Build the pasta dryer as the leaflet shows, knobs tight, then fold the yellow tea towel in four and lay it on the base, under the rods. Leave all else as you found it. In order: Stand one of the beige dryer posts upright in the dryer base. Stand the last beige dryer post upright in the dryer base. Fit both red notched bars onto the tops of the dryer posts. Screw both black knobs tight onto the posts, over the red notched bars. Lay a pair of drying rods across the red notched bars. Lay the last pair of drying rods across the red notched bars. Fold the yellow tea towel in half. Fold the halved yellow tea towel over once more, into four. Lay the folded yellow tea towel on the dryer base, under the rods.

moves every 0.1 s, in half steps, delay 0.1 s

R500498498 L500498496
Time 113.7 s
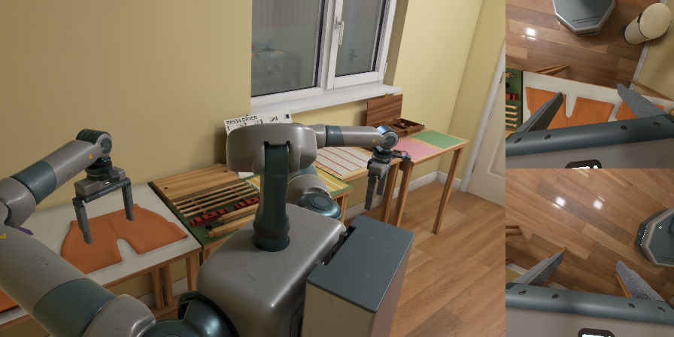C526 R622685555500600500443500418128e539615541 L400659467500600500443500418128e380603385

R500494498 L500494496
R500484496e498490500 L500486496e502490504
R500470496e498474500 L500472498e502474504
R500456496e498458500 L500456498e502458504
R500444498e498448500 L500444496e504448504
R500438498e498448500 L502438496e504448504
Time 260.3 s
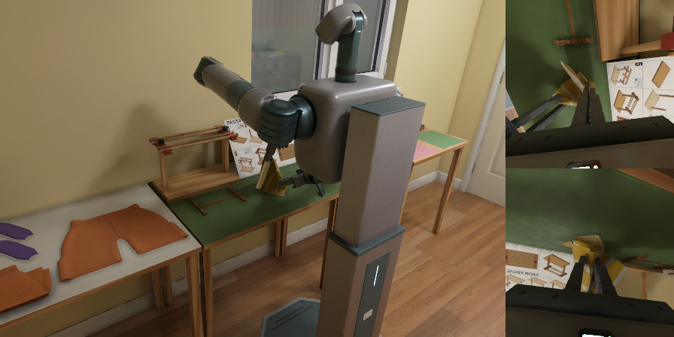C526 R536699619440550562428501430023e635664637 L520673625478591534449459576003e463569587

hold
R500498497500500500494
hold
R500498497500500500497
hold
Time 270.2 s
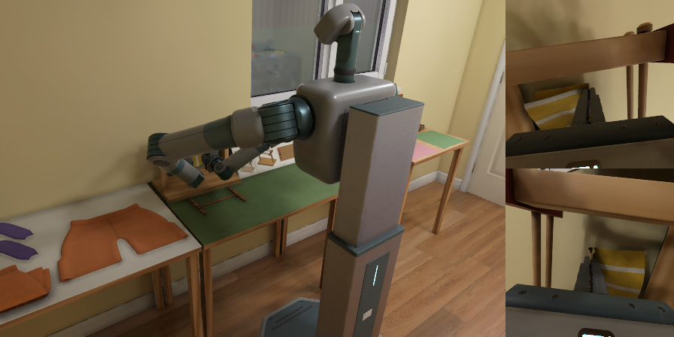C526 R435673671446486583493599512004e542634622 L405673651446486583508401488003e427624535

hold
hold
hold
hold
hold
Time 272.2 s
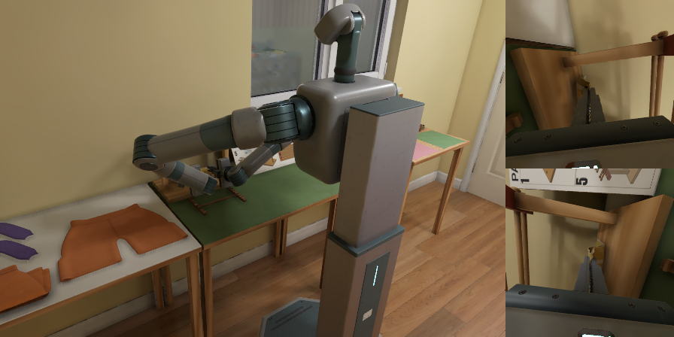C526 R453695642448529580516596475004e551638631 L423695623447529580484404524003e421620518

R525540464461500475500 L525542464461500475500
R522534468466500479500 L524536468464500477500e489472491
R518524476473500482500 L519524474470500483500e492478494
R514514480479500488500 L515516479478500486500
R509506487488500492500 L510506488
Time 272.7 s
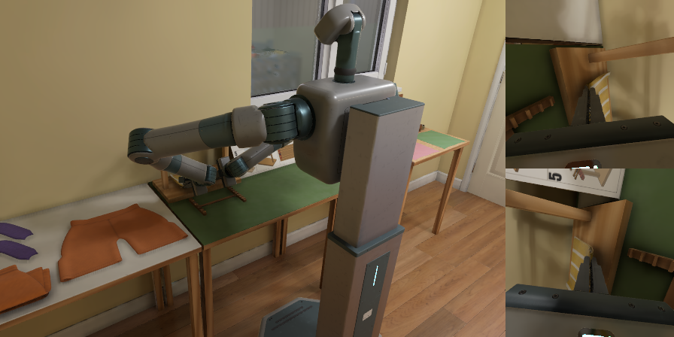C526 R457703635455557569531583453004e554637634 L428703616454556569469417547003e418613516

L505502494494500495500
R504500498
R503498500498500499500 L503498500
hold
hold
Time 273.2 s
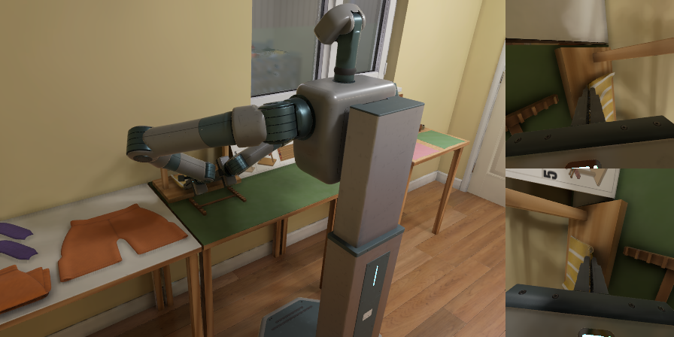C526 R458704634456560567533580449004e554637635 L428704615456561566467421551003e418611516

hold
R503494500500500500510 L503494500500500500510
R503490500 L501490498
hold
R505490497 L503490497
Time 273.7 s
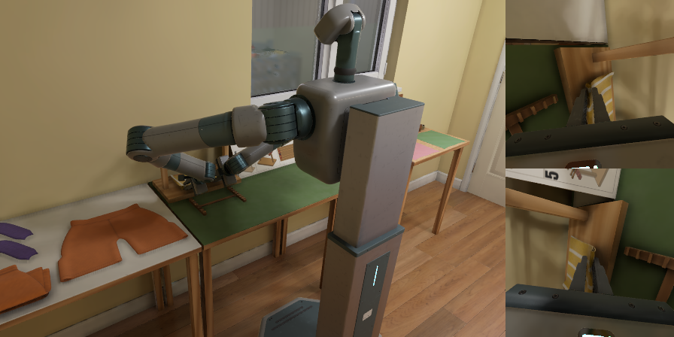C526 R458703634456561567533579449014e554636635 L428703615456561566467421551013e418611516

R514482483 L512482486
R529468469500500500507 L519472472499500502505
R551454459498500499500e509486518 L526460454497500500500
R570448457495500496515 L526454441496500499515
R594446467491500495500 L524448426494500495500
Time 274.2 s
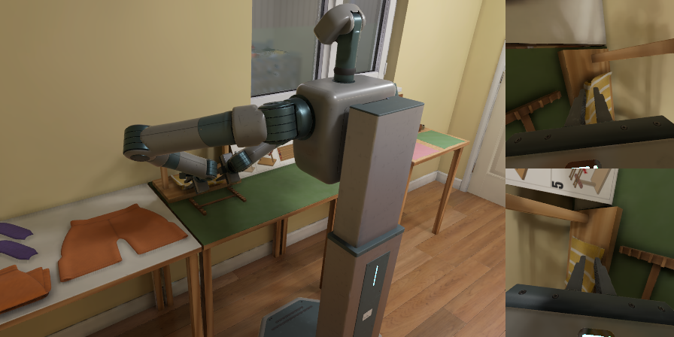C526 R463698629457561566534579449034e555635637 L431698610456561566467421551031e417609512

R615450479488502492516 L517448412488500492518
R628452488487502491500 L512446403485500490500e489456402
R633454489485502490513 L510446398485500490513e494456393
R627454490485500490500 L509450403485500490500
R617458489488500490506e562482545 L509456413487500491506
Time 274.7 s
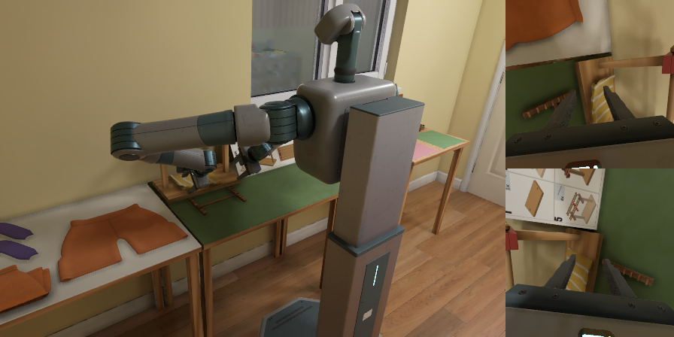C526 R488687625460570560538572442065e567632648 L434687590460570560462428558064e414600494

R593466492491502492500e547484535 L504466433488500492500
R569476496492502494500 L503474453491500495500
R541486498 L502484473
hold
R508498499
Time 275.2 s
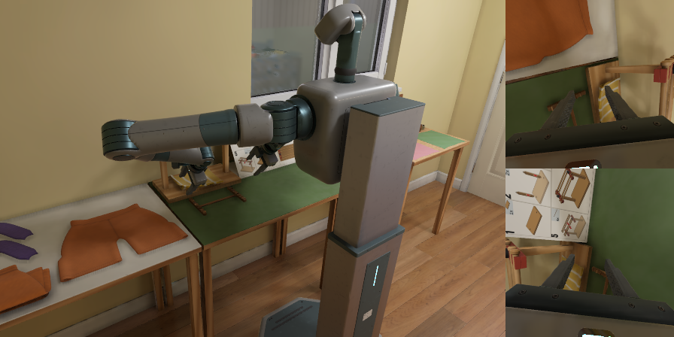C526 R504682624464575555541566437071e578629655 L434682578464575555459434563070e415594479

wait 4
R501500498
hold
hold
hold
L503498500
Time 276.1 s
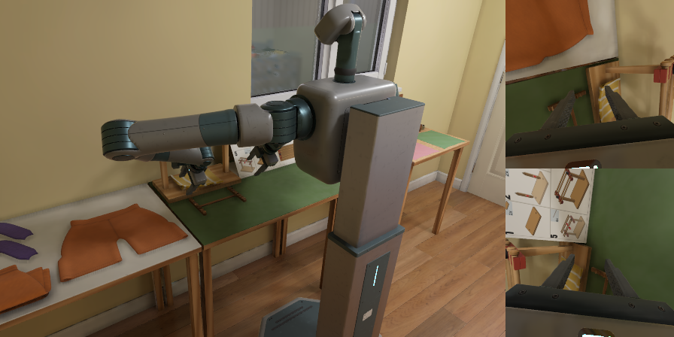C526 R504682623464575555541566437071e578629655 L434682578464575555459434563070e415594479

hold
hold
hold
hold
hold
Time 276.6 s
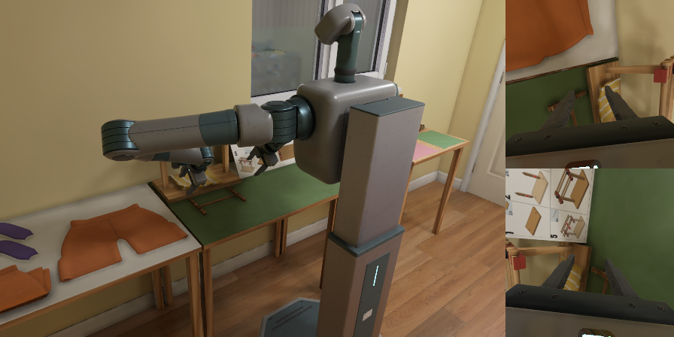C526 R504682623464575555541566437071e578629655 L434682578464575555459434563070e415594479

done
